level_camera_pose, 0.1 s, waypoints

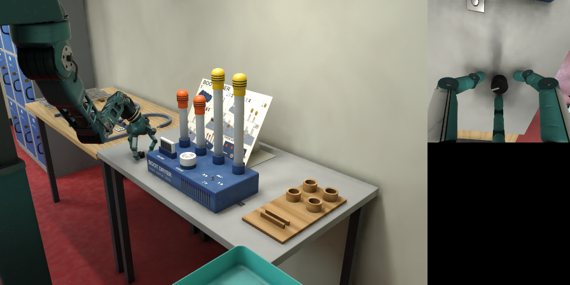R -312 658 1436, -1 100 0, -94 -1 -33, 59, tips 0 -37 152, 34 19 152, -32 19 152. Base. Camera 676, 0 39 92, 100 1 0
R422664609499600500406499467059t500500500i500500500m500500500 B500500500

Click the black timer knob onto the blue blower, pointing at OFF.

R422664609499600500406500467045t500508500i494497500m505497500 B500500499
